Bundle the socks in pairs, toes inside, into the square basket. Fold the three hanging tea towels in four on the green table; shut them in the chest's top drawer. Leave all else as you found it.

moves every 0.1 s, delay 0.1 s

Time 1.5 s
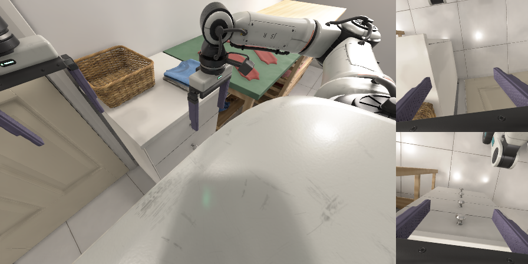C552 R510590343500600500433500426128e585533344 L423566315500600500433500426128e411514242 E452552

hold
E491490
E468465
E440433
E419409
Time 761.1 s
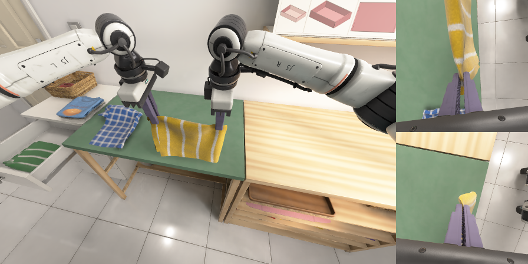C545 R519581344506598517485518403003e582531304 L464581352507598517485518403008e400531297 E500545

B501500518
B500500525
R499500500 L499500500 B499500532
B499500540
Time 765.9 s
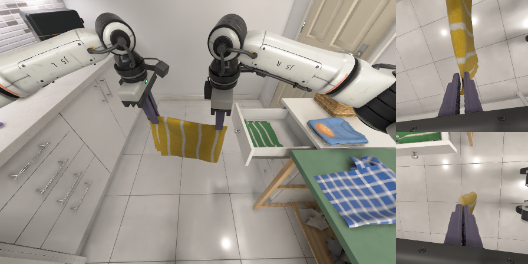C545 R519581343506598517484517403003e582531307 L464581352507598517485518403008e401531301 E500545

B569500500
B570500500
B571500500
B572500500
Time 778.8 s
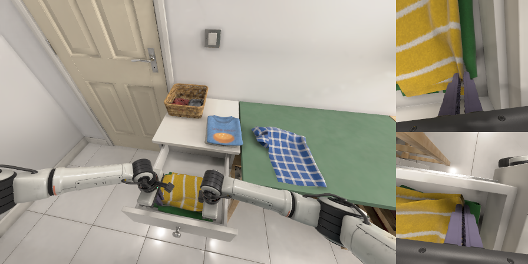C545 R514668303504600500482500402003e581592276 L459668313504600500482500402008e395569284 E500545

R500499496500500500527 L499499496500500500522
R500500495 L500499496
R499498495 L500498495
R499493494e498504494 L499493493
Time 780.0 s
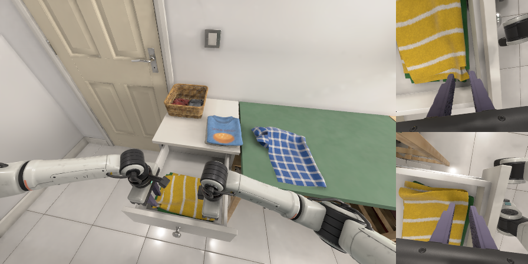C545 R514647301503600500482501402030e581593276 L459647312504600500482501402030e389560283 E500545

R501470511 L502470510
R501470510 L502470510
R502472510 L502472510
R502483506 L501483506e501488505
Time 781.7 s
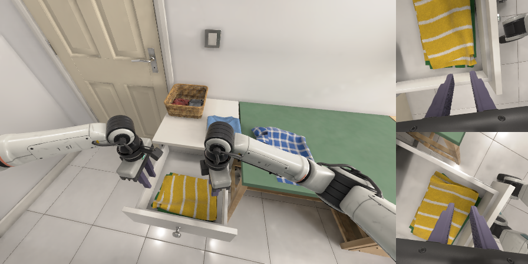C545 R515625312502600500519500402033e583575291 L455628320504600500482501402033e386550285 E500545

R499491507500485501500e506479511 L493493504
R499491506500484501503e504482508 L493492505
R499491506499484501500e503483507 L492492505
R499491506499484501500 L492493505500500501503
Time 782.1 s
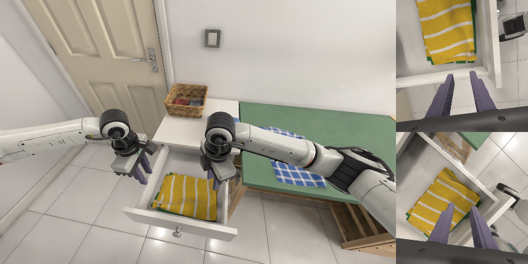C545 R514621315502600500543499410033e585566295 L452624322504600500482501402033e385548283 E500545

R499492505500483501500 L492493505
R498493504500483501500 L492492504
R497493504500483500500 L492492504500500500504
R495492504500482500500 L491493505
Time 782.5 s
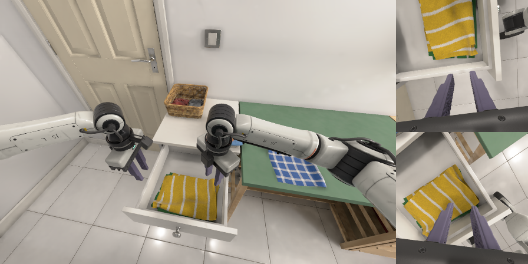C545 R514618317500600500565499424036e584562297 L448621324503600500482500402037e383546282 E500545

R494493504500482500500 L491493505
R493493504500482500500 L491493505
R491493504500482501500 L491493505
R489493504500482501500 L491493505500499501500
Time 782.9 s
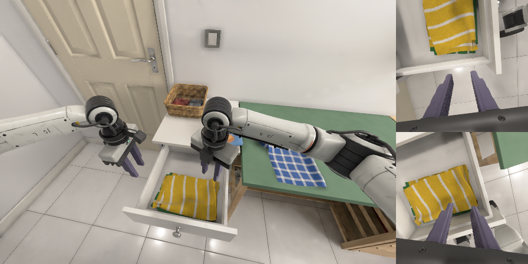C545 R511614319501600500583499445036e581559299 L444618326503600500482500402037e382544281 E500545

R489493504500482500500 L491493505
R488494504500482500500 L490493506
R488494504500482500503 L489494505500500500503
R487494504500481500500 L490494505
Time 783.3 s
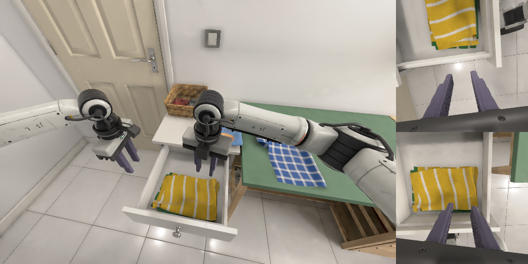C545 R506612321500600499596500470036e576556302 L440614328502600500483500401037e381543280 E500545

R487495504500481500500 L490494505
R487496505500482500500 L490494505
R488497505500482500500 L490493505
R488497504500481501500 L490493505500499501500
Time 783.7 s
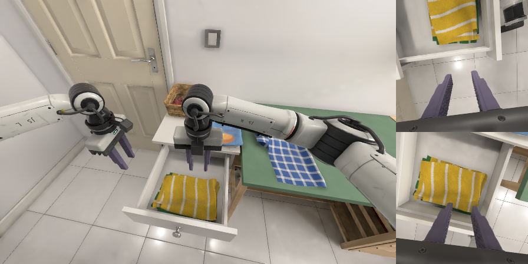C545 R500609323501600499600499499039e570553304 L435612331502600500483500401040e379542278 E500545

R489498504500481501500 L490494505
R491499505500482500500 L490495505
R491500505501482500500 L489495505
R491500505501482501500 L489494505
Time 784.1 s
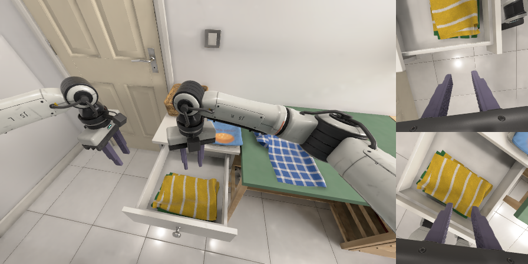C545 R495609325501600499596499528039e566551304 L431609333502600500484500401040e378541278 E500545

R492500505500482501500 L490494505
R493500505500483500500 L490495505
R493500506500483500500 L490495505
R492500506500483500500 L490495505
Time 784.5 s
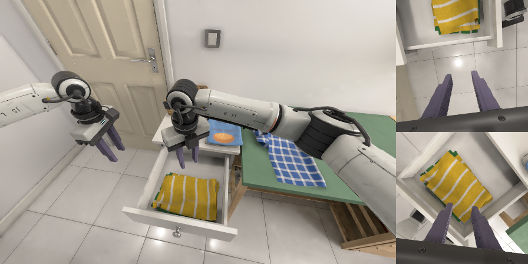C545 R492609327501600500585500553039e562550305 L426607335502600500484500401040e378540277 E500545

R493500506500483500500 L490495505500500501500
R494500506500483500500 L490496505500499501500
R494500505500484501503 L490496504
R494500505500484501500 L489496504
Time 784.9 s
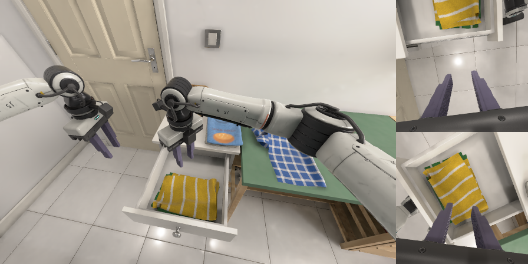C545 R489609330501600499568500574039e559548305 L422604337501600500484500401040e377539276 E500545

R494501506500484500500 L490496504
R494501506500485500500 L491496504
R495500506501486500500 L491496504
R495500506501486500500 L491496504
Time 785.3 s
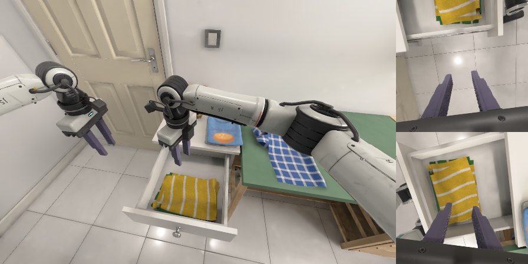C545 R486609332500600499548501588042e556547305 L417603339501600500484500401040e377538276 E500545

R495500506500486500500 L491497504500500501503
R496500505500487500500 L491497504
R496500505500487501500 L492497504
R496501505500487501500 L492497503
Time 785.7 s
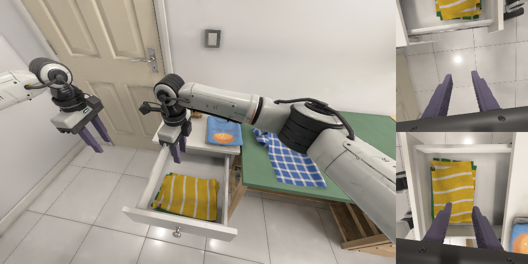C545 R484609335501600500528500596042e553546305 L413601341500600500484500401040e377538276 E500545

R497501505500489500500 L493498503
R498500503500494500500 L495499502500499500500
R500500501500498500500
hold
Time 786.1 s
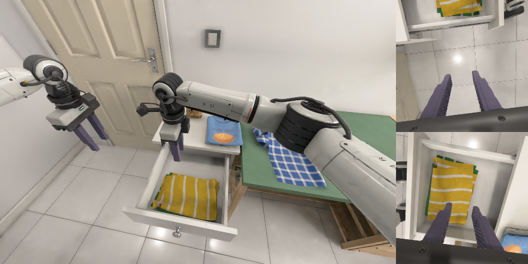C545 R483609336500600499515501599042e551545305 L411600342500600500485500401043e377538275 E500545

hold
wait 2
B500500499
B500500494
B500500488
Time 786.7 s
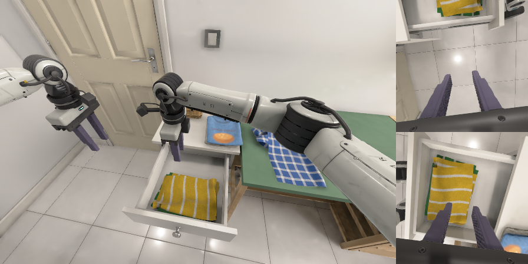C545 R483609336500600499515501599042e551545305 L411600342500600500485500401043e377538275 E500545

B500500482
B500500475
L501500500 B500500469
L501500501 B500500463
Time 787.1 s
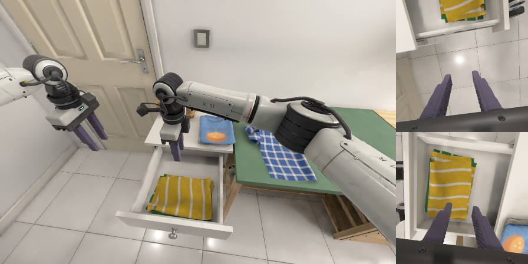C545 R483609336500600499515501599042e551545305 L411600342500600500485500401043e377538275 E500545

R501500500 B500500458
B500500452
L501500500 B500500447
B500500443
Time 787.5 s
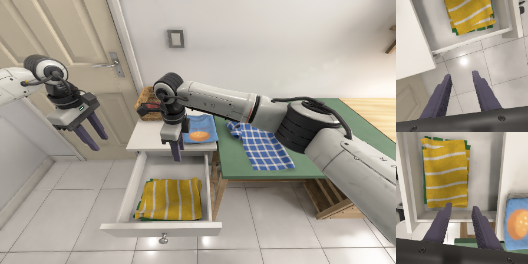C545 R484609336500600499515501599042e552545305 L411600342500600499485500401043e377538276 E500545

B500500439
B500500434
B500500430
R501500500 B500500427
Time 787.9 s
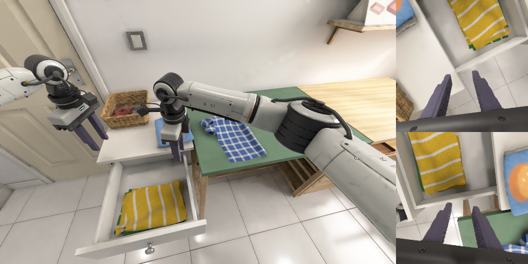C545 R484609336500600499515501599042e552545305 L411600342500600499485499401043e377538276 E500545

B500500425
B500500422
B500500420
L501499501 B500500419
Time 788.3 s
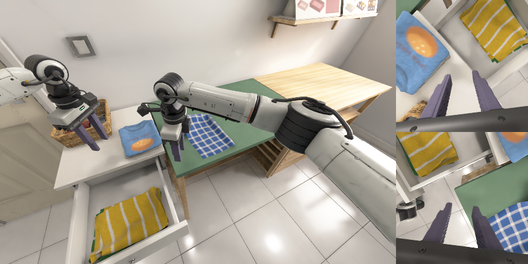C545 R484609336500600499515501599042e552545305 L411600342500600499485499401043e377538276 E500545

L501499501501501500500 B500500418
L500500500 B500500418
B500500418
B500500418
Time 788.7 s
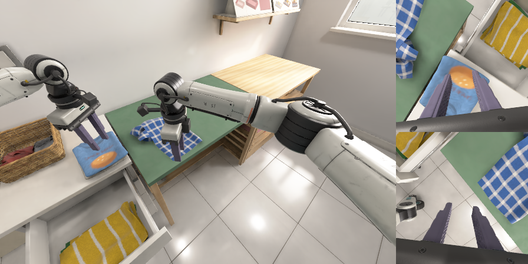C545 R484609336500600499515501599042e552545305 L411600342500600500484500401043e377538276 E500545

B500500419
B500500421
B500500423
B500500425
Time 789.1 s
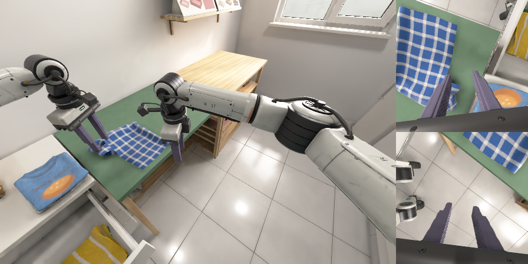C545 R484609336500600499515501599042e552545305 L411600342500600500484500401043e377538276 E500545

B500500428
B500500431
B500500435
B500500439
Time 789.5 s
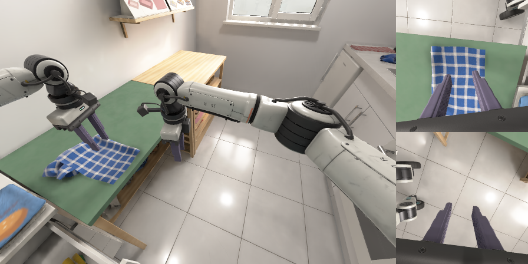C545 R484609336500600499515501599042e552545305 L411600342500600500484500401043e377538276 E500545

B500500444
B500500449
R499500500 B500500454
L499500499 B500500459
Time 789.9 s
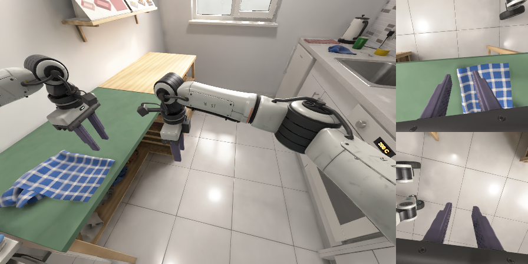C545 R484609336500600499515501599042e552545305 L411600342500600500484500401043e377538276 E500545

B500500465
L499500500500499500500 B500500471
B500500477
B500500483
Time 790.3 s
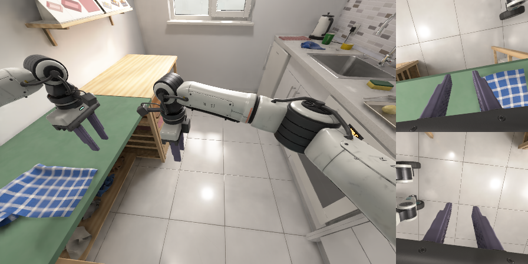C545 R483609336500600499515501599042e552545305 L411600342500600500485500401043e377538276 E500545

R499500500 L499500499 B500500489
hold
B504500499
L500500500 B512500500
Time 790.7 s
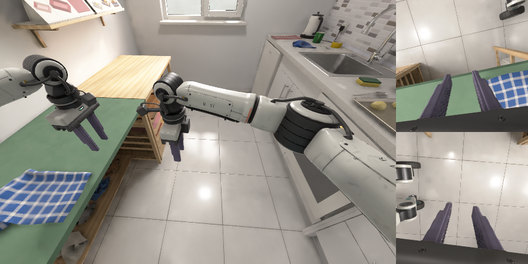C545 R483609336500600500515500599042e551545306 L411600342500600500485500401043e377538276 E500545

B522500500
B532500500
B540500500
B547500500
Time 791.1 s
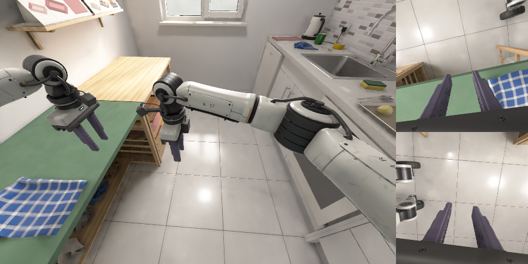C545 R483609336500600500515500599042e551545305 L411600342500600500485500401043e377538275 E500545

B554500500
B559500499
B562500499
B565500500
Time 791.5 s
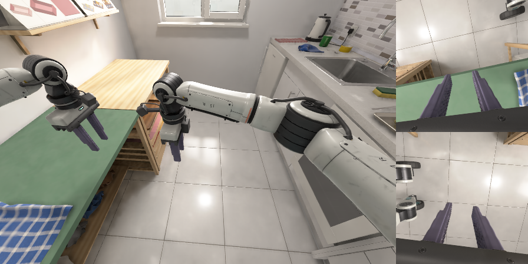C545 R483609336500600499515501599042e551545305 L411600342500600500485500401043e377538275 E500545

B567500500
B567500500
B565500499
B562500499
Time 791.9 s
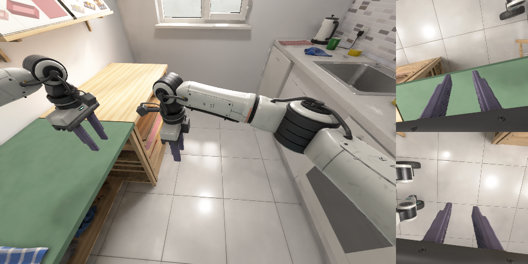C545 R483609336500600499515501599042e551545305 L411600342500600500485500401043e377538275 E500545

B558500500
B553500500
B547500500
B539500500
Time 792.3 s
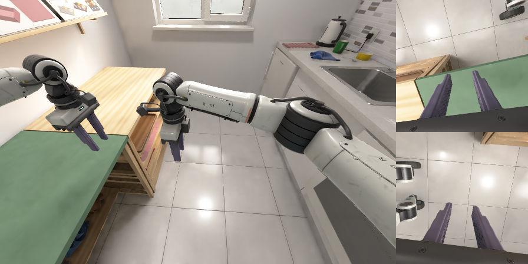C546 R483609336500600499515501599042e551545305 L411600342500600500485500401043e377538275 E500545

B531500500
B522500500
B513500500
hold
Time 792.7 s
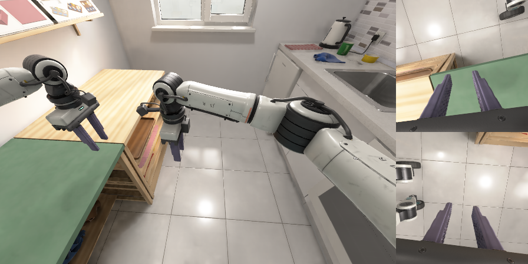C546 R483610336500600499515501599042e551545305 L411600342500600500485500401043e377538275 E500545

B500500504
B499500510
B500500517
B501500524
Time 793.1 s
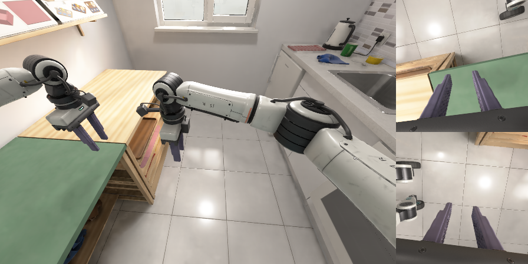C545 R483609336500600499515501599042e551545305 L411600342500600500485500401043e377538275 E500545

R499500499 L499500499 B501500530
R499500499 B500500535
B500500541
B500500547
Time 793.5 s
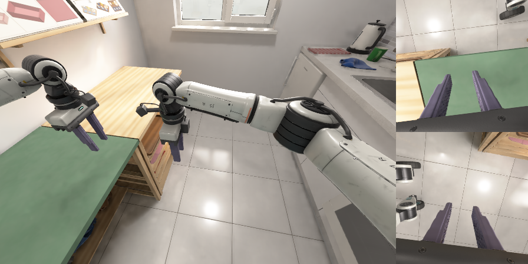C545 R483609336500600499515501599042e551545305 L411600342500600500485500401043e376538275 E500545

B500500552
B500500556
R499500500 L499500499 B500500561
B500500565
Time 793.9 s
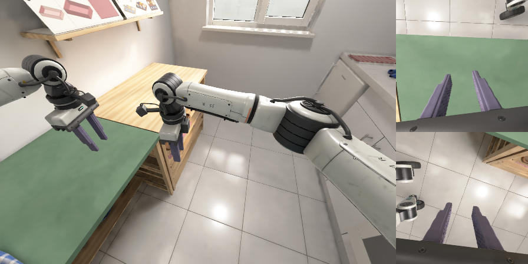C545 R483609336500600499515501599042e551545305 L411600342500600500485500401043e376538275 E500545

B500500569
B500500573
L500500500 B500500576
B500500578
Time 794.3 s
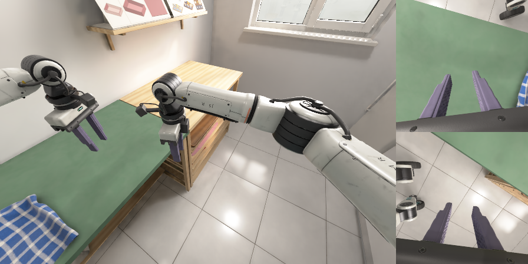C545 R483609336500600499515501599042e551545305 L410600342500600500485500401043e376538275 E500545

B500500579
B500500581
B500500582
B500500582
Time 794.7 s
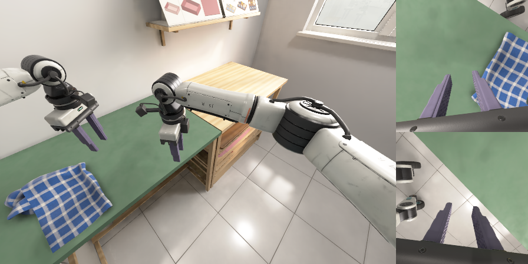C545 R483609336500600499515501599042e551545305 L410600342500600500485500401043e376538275 E500545

B500500582
B500500582
B500500581
B500500579
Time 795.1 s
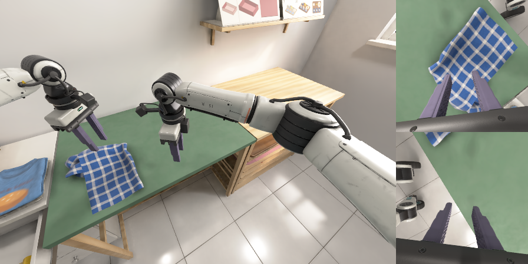C545 R483609336500600499515501599042e551545305 L410600342500600500485500401043e376538275 E500545

B500500576
B500500574
B500500571
B500500568
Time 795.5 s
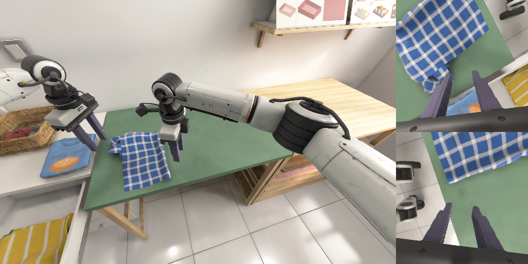C545 R483609336500600499515501599042e551545305 L410600342500600500485500401043e376538275 E500545

B500500564
B500500560
B500500555
B500500550
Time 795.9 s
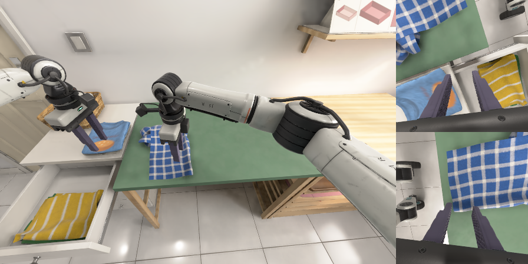C545 R483609336500600499515501599042e551545305 L410600342500600500485500401043e376538275 E500545

B500500544
L501500501 B500500539
R501500500 B500500533
B500500527
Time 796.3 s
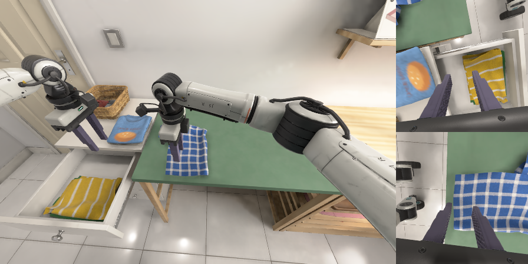C545 R483609336500600499515501599042e551545305 L411600342500600500485500401043e376538275 E500545

B500500521
B500500515
R501500500 L501500500 B500500508
hold
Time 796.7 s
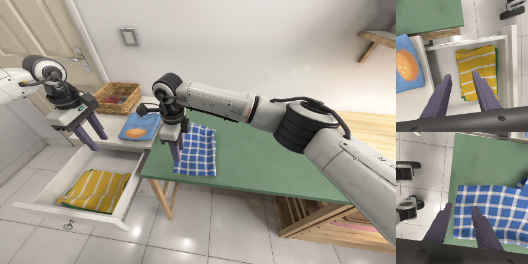C545 R483609336500600499515500599042e551545305 L411600342500600500485500401043e377538275 E500545

hold
hold
hold
R497509501
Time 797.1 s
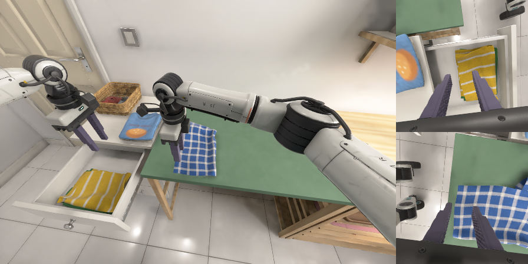C545 R483609336500600499515501599042e551545305 L411600342500600500485500401043e377538275 E500545

R494518502500500500495
R493523502
R494525503501500500492
R495527502
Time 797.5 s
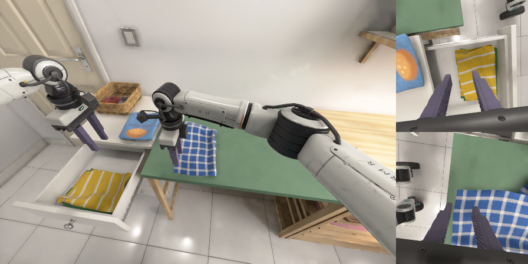C545 R481619337501600500515500599034e548550304 L411600342500600500485500401043e377538275 E500545

R496527501
R498527501
R499526501
R500524500
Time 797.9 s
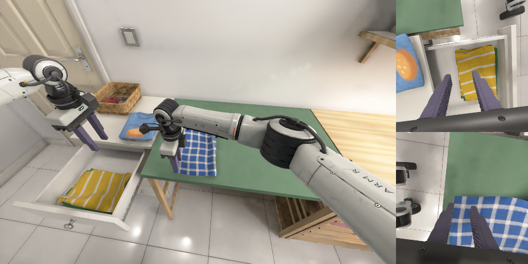C545 R480631337501600500515500599034e545555302 L411600342500600500485500401043e377538275 E500545

R500520500
R500512500
hold
hold
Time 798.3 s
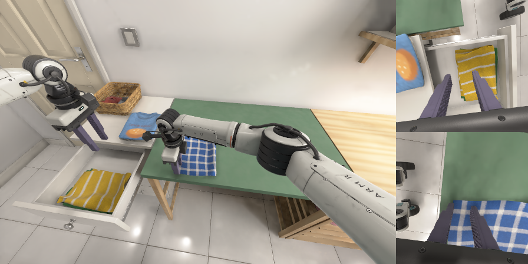C545 R480637337500600500515500599034e544558301 L411600342500600500485500401043e377538275 E500545

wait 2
R500501500
R500502500
R500503500
R500504500500500500497
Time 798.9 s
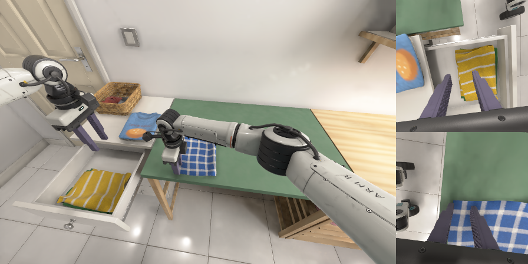C545 R480637338500600500515500599034e544558301 L411600342500600500485500401043e376538275 E500545

R500504500
R500504500500499500490
hold
R500504498499500500509
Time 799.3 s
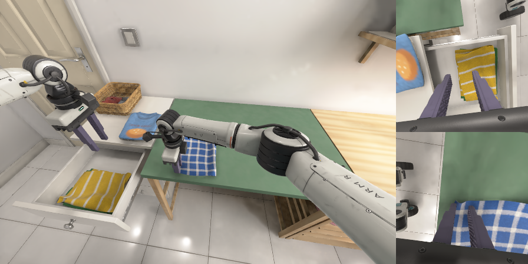C545 R480637338500600501514499599024e544558301 L411600342500600500485500401043e376538275 E500545

R500503498
hold
hold
hold
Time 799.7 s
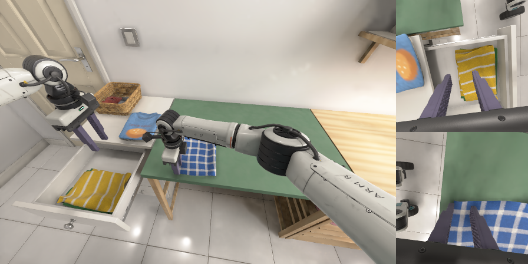C545 R479637338500600501515499599033e544558301 L411600342500600500485500401043e376538275 E500545

hold
R500503500499500500495
R500503501
R501503502499500501490
hold
R501503502499500500490
